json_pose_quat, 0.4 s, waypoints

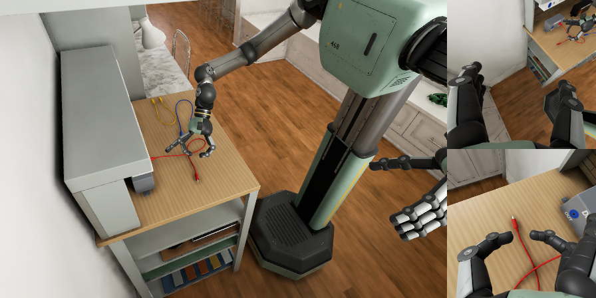R 592 -97 85, 39 54 -75, 90 -40 18, 25, tips 0 -22 129, 23 102 129, 0 20 131, -23 103 129. L 386 403 414, 65 -34 -68, -56 -82 -13, 126, tips 0 76 145, 23 -74 147, 0 -74 147, -23 -74 147. Base. Camera 788 517 783, -32 -63 -71, -91 41 5
{"right": {"position": [0.592, -0.097, 0.085], "rotation": [0.117, -0.768, -0.533, -0.335], "gripper": 0.025, "thumb": [0.000, -0.022, 0.129], "index": [0.023, 0.102, 0.129], "middle": [0.000, 0.020, 0.131], "ring": [-0.023, 0.103, 0.129]}, "left": {"position": [0.386, 0.403, 0.414], "rotation": [0.061, 0.866, -0.296, 0.398], "gripper": 0.126, "thumb": [0.000, 0.076, 0.145], "index": [0.023, -0.074, 0.147], "middle": [0.000, -0.074, 0.147], "ring": [-0.023, -0.074, 0.147]}, "base": [0.000, 0.000, 0.000]}

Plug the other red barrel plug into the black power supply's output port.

{"right": {"position": [0.597, -0.065, 0.042], "rotation": [0.168, -0.698, -0.625, -0.307], "thumb": [0.000, -0.023, 0.129], "ring": [-0.023, 0.102, 0.129]}, "left": {"position": [0.386, 0.404, 0.414]}}
